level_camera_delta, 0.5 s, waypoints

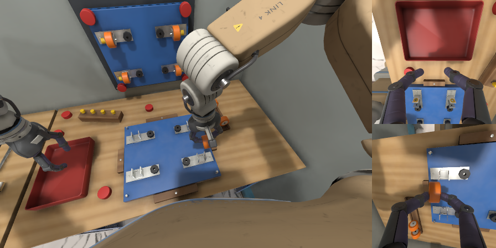R 71 417 233, 17 98 5, -97 17 -16, 17, tips 0 -16 144, 0 18 146. L -390 413 167, 0 100 0, -30 0 96, 42, tips 0 30 146, 0 -29 147. Base. Camera 552, 0 81 58, 100 0 0

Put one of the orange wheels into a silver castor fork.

R484514465497492499485t500540471i500445452 L500500500500500500501i500499500 B500500500
